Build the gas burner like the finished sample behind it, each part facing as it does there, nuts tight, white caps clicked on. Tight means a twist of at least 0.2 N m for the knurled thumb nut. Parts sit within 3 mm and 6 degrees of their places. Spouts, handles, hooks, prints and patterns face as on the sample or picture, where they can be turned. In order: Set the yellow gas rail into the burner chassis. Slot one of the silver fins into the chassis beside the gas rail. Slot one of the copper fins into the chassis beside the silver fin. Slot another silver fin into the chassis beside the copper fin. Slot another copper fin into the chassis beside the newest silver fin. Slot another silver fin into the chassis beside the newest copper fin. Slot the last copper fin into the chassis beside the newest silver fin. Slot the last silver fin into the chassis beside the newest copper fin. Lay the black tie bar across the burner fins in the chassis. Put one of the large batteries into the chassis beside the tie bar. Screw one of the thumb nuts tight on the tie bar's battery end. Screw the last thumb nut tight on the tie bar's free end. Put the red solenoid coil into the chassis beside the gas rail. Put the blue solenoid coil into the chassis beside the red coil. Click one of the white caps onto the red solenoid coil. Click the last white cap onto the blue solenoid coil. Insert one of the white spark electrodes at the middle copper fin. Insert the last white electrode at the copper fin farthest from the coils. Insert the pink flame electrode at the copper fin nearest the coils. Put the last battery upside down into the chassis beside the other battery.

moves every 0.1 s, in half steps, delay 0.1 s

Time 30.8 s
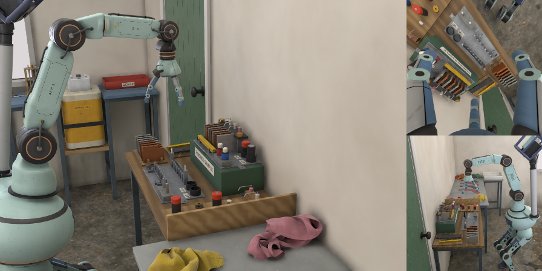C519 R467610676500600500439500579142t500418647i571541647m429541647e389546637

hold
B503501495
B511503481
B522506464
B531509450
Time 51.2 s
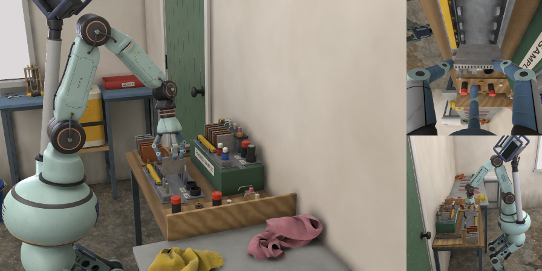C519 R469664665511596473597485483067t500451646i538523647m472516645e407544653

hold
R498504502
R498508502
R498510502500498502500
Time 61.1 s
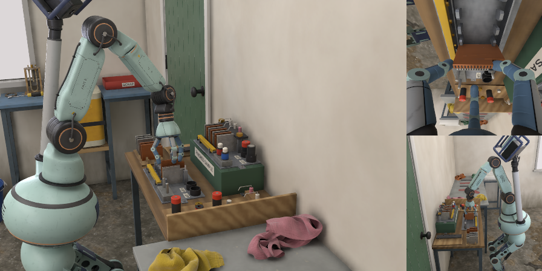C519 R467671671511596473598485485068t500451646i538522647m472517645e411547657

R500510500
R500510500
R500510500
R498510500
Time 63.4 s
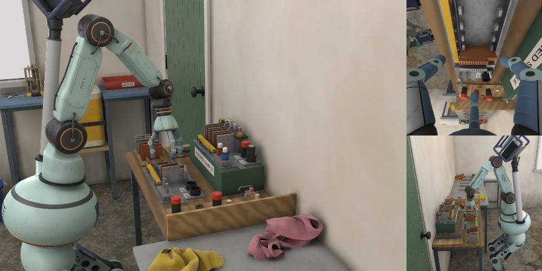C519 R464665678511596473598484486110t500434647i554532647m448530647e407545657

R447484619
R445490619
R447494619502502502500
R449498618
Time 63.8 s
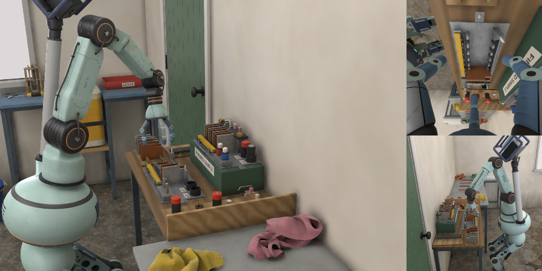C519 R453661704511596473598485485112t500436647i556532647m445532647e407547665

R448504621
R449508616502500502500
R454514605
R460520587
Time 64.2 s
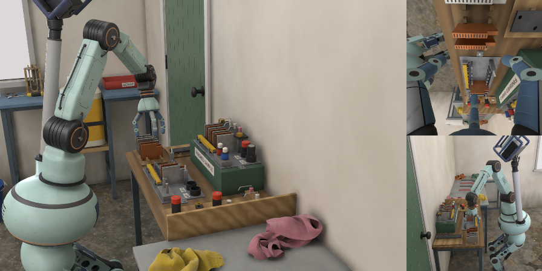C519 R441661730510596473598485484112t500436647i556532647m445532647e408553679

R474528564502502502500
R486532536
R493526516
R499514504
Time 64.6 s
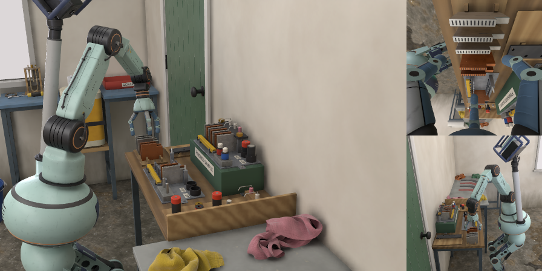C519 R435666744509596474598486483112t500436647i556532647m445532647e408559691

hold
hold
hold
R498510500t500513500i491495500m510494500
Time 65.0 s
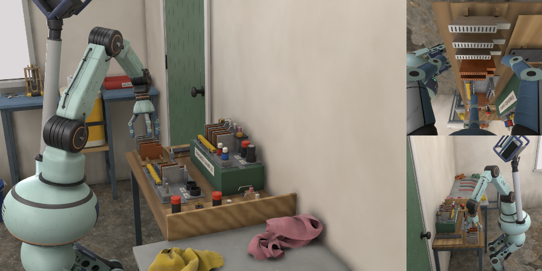C519 R435668745509596474598486483112t500436647i556532647m445532647e408560692

R498520500
R498524500t500510500i491495500m510494500
R498522500500502502500t500504500i491494500m510494500
R500516500t500502500i490494500m509495500
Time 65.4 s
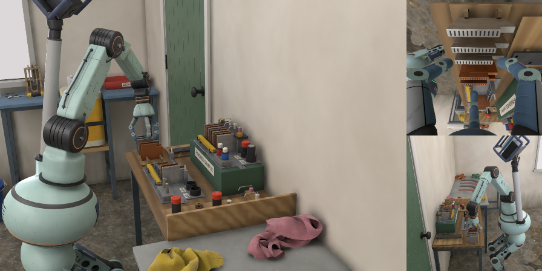C519 R434672745509596474598487483089t500448647i546527647m455526647e409561693

R500510500500500500500t500504500i496498500m504498500
Ri496498500m503498500
R500502500t500501500
Rt500503500i493494499m507496499
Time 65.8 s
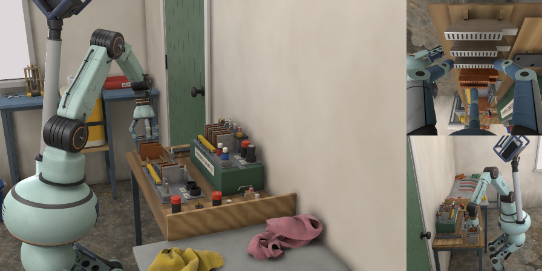C519 R434674745508596474598487482077t500451647i540524647m462522647e409562694

Rt500506499i491493498m509495498
hold
Rt500509499i491492498m506497499
hold
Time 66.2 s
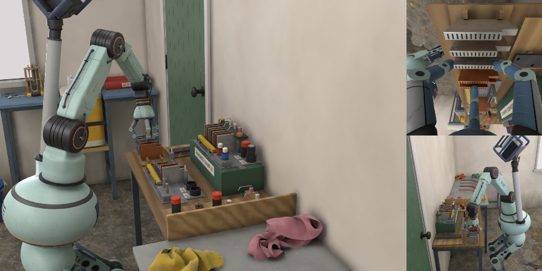C519 R434674745508596474598487482069t500451646i538524647m470517645e409562694

hold
R500480500
R500456500
R501434496
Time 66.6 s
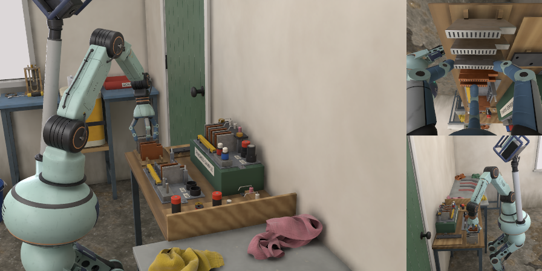C519 R434671745508596474598487483067t500452646i537524647m473516645e409561694

R506420488t500506499i494491498m499500500
R515422468i494491499
R526436443i495491499m498501500
R538454415
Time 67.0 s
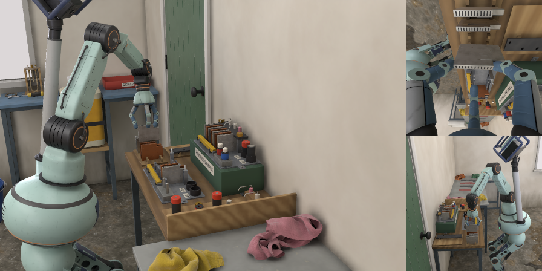C519 R436655740508596475598487482067t500451646i538524647m472516645e407555685

R546472397498500498500t500507500i493490499m501500500
R550488388t500508500
R552500386i492490498m502499500
R550506386498498500500t500508499
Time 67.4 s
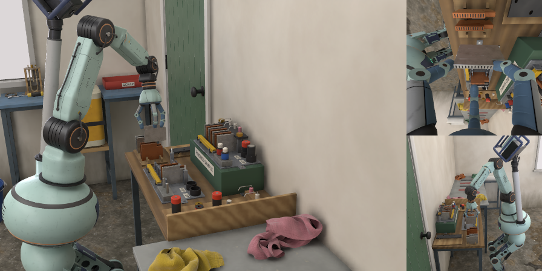C519 R447650717509596474598487482067t500452647i538523647m472516645e405547669

R551512384
R552518386
R547522393498500498500t500507499i494491498m499500500
R542530404m498501500
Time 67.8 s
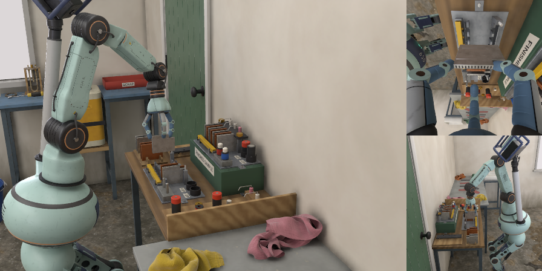C519 R458654692508596474598487483067t500452647i538523647m473516645e403544658

R535536422t500506499
R523540450t500507499
R512538473t500508499i493490498m501499500
R506526488
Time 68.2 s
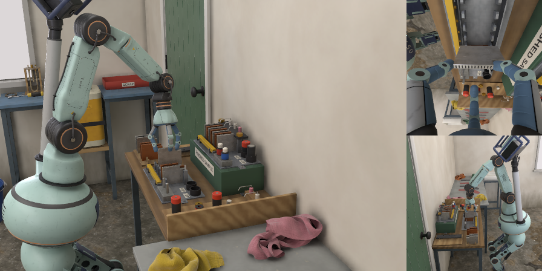C519 R464661677509596473598486483068t500451646i538523647m471517645e405544655

R502514498
R500506500
hold
hold
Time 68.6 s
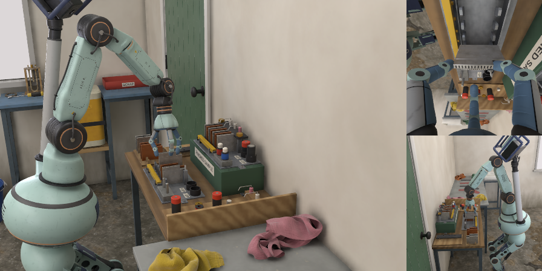C519 R465664676509596473598486484067t500451646i538523647m473516645e408545656

hold
R500504502
R501508504
R499510504
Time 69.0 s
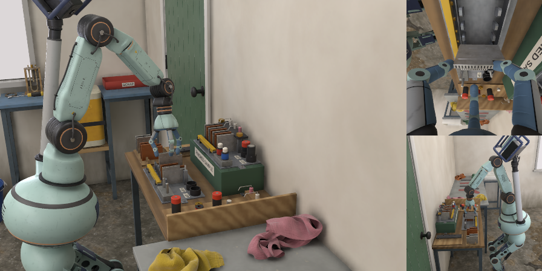C519 R465665677509596473598486483067t500451646i538523647m473516645e408545657

R498510502
R500512500
R500512500
R502510500
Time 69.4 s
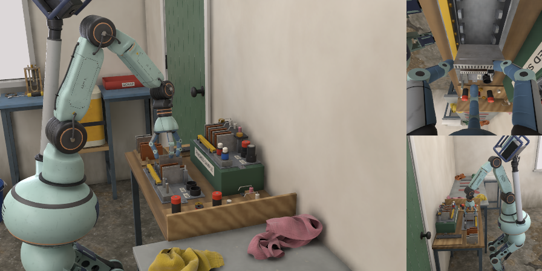C519 R465668677509596473598486483067t500451646i538523647m473516645e409546658

R502510502
R502510502i494490498m499501500
R500510500
R500510500
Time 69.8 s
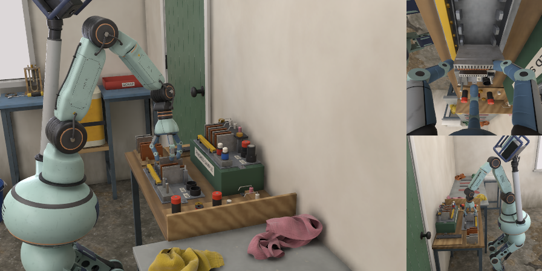C519 R465670677509596473598486483067t500451646i539523647m472516645e411547659

R500512500m501500500
R500510500
R500510500
R500510500
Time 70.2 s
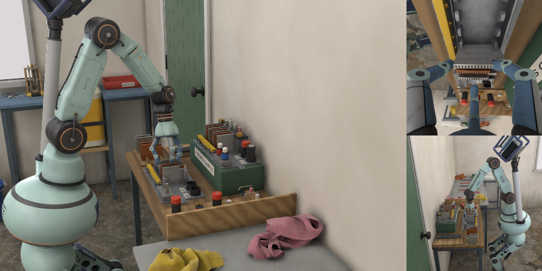C519 R465672677509596473598486483067t500451646i539523647m473516645e413548660

R500510500
R498510500
R498508500
hold
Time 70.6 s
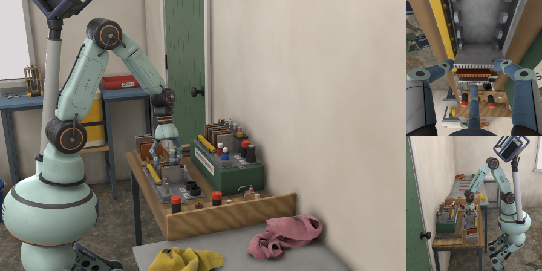C519 R465675677509596473598486483067t500451646i539523646m473516645e414548661

R500500500
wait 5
R500498500t500505500i495493500
Rt500501500i499498500
R500496500t500498500i501501500m499501500
R500492500t500497500i503502500m497502500
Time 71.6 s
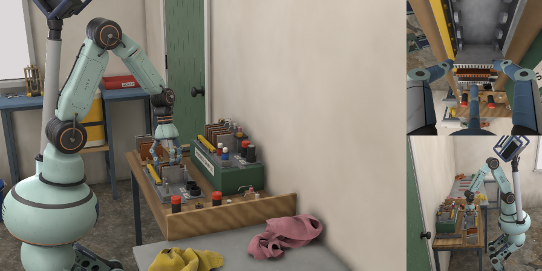C519 R465675677509596473598486483068t500450647i539523647m473516645e414548661

R500478500t500494500i505503500m491505501
R499464504t500481500i516509500m475514502
R489456523t500486500i514508500m475514501
R477456544t500494500m482510500
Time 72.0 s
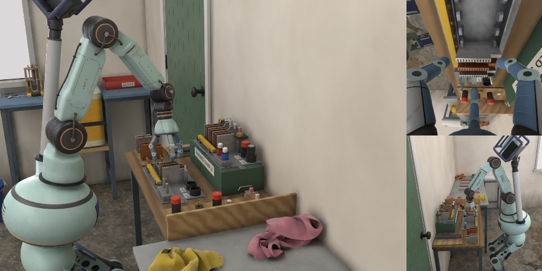C519 R465669678509596473598486483098t500437647i550529647m457525647e411547659

R465464572
R455476590i501500500
R450484602
R448490606
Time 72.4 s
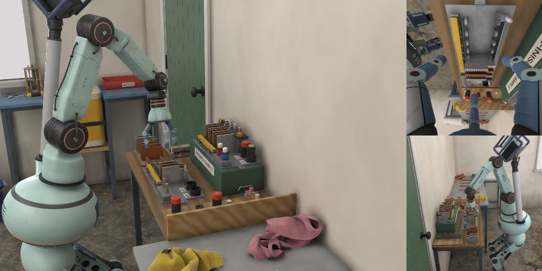C519 R456661695510596473598486484112t500435647i555532647m445532647e407546661

R448498604502500500500
R451504599m499500500
R457512588502500502500
R465522572
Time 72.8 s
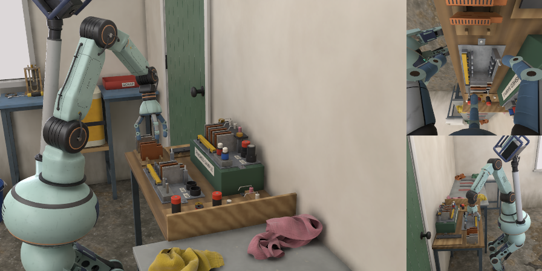C519 R445661717510596473598485484112t500435647i556532647m445532647e407549671

R478530546
R486532528
R494524512
R498514502
